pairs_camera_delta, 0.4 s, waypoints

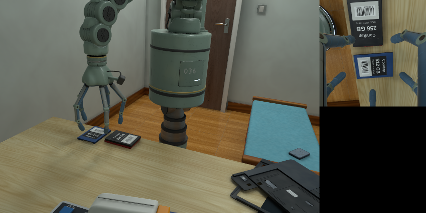R -201 52 844, -4 93 37, -99 2 -17, 118, tips 0 -65 191, 62 -20 191, 38 53 191, -38 53 191, -62 -20 191. Camera 429, 4 -93 -37

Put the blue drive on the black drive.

position x=-35 y=+0 z=+14 rotation rx=-1.0 ry=+23.9 rz=+10.2 grip=+1 index index_x=+0 index_y=+0 index_z=+0 middle middle_x=+0 middle_y=+0 middle_z=+0 ring ring_x=+0 ring_y=+0 ring_z=+0 little little_x=+0 little_y=+0 little_z=+0
